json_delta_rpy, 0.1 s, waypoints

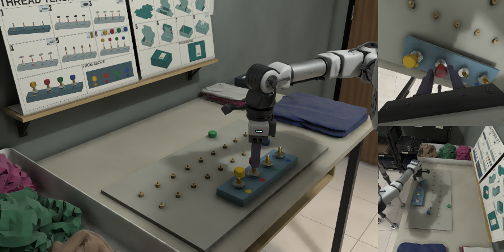R 554 60 93, 1 1 -100, 68 -74 0, 36. Base. Camera -42 793 597, 70 -59 -40, -64 -77 0

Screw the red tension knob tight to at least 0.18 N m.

{"arm": {"position": {"x": 0.1, "y": 0.7, "z": -0.2}, "rotation": {"roll": -0.3, "pitch": -0.2, "yaw": 10.2}, "grip": 0.17}, "base": {"forward": 0.4, "left": -0.2, "turn_left": 0.0}}
